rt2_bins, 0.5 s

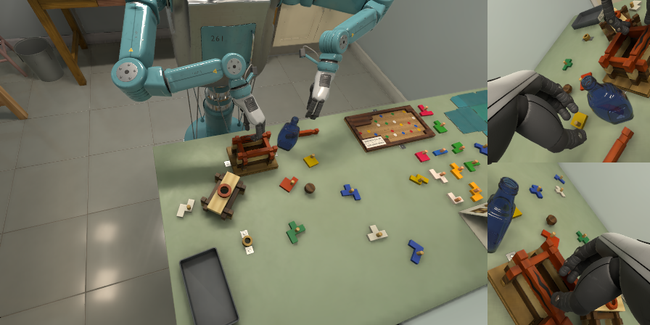R 478 -3 136, 0 0 -100, 94 34 0, 26, tips 15 26 124, 24 67 126, 6 67 125. L 452 220 164, 2 -2 -100, -93 37 -2, 25, tips 15 -27 124, 24 -67 125, 6 -67 125. Base. Camera 942 -229 761, -48 23 -85, 28 95 10

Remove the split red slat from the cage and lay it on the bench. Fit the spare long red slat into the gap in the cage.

0 124 134 125 128 128 80 187 128 128 128 128 128 128 128 128 128 122 147 69 131 131 190 187 128 128 128 128 128 128 128 128 128 128 128 128
